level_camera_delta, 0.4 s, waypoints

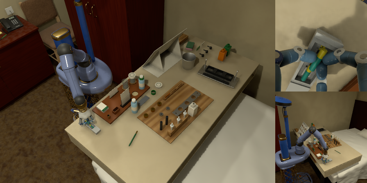R -435 1448 1019, 2 100 -2, 69 0 72, 10, tips 0 -17 133, 9 6 131, -9 7 131. Base. Camera 2332, -4 74 67, 100 5 0

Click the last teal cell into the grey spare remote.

R500493499500499501501t500500500i502500501m501499502 B500501501
